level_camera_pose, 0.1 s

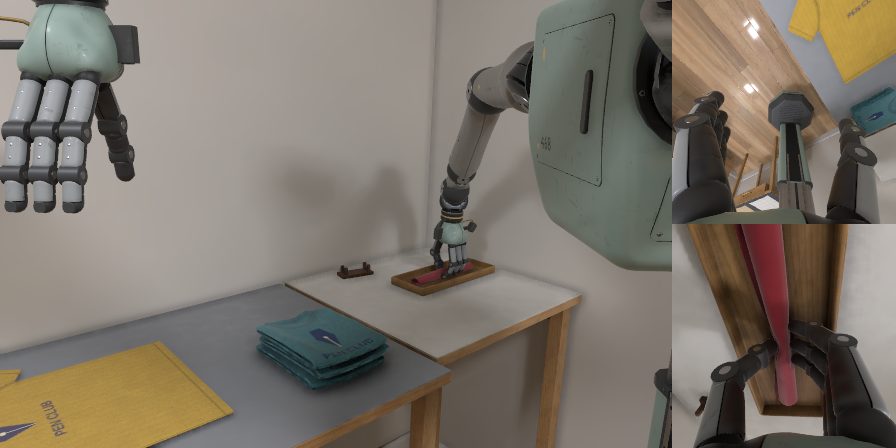R 309 494 1448, -4 100 7, 59 8 -80, 14, tips 0 -17 146, 23 14 147, 0 14 147, -23 15 147. L -225 81 493, 0 100 0, 5 0 100, 126, tips 0 76 145, 23 -74 147, 0 -74 147, -23 -74 147. Base. Camera 521, 0 24 97, 100 0 0
R577623612496600507559508420014t500500500i500500500m500500500r500500500 L444520373500600500505500600126t500500500i500500500m500500500r500500500 B500500500

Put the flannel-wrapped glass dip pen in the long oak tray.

R577623612496600507559508420029t500492499i500509499m500508500r500508500
